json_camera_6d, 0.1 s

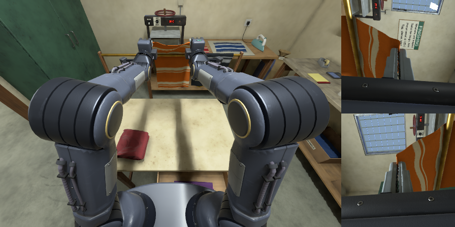R 101 -329 597, -7 -79 61, 0 61 79, 2. L -96 -328 601, 8 -79 61, 0 -61 -79, 2. Base. Head 0 50. Camera 1599, 0 -64 -77
{"right": {"position": [0.101, -0.329, 0.597], "rotation": [0.998, -0.054, 0.037, 0.004, 0.612, 0.791], "gripper": 0.002}, "left": {"position": [-0.096, -0.328, 0.601], "rotation": [-0.997, -0.063, 0.045, 0.003, -0.613, -0.790], "gripper": 0.002}, "base": [0.000, 0.000, 0.000], "head": [0.000, 0.872]}

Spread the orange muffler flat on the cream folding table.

{"right": {"position": [0.101, -0.351, 0.560], "rotation": [0.998, -0.052, 0.038, 0.002, 0.626, 0.780], "gripper": 0.000}, "left": {"position": [-0.096, -0.350, 0.564], "rotation": [-0.997, -0.062, 0.046, 0.003, -0.634, -0.773], "gripper": 0.000}, "base": [0.000, 0.000, 0.000], "head": [0.002, 0.871]}
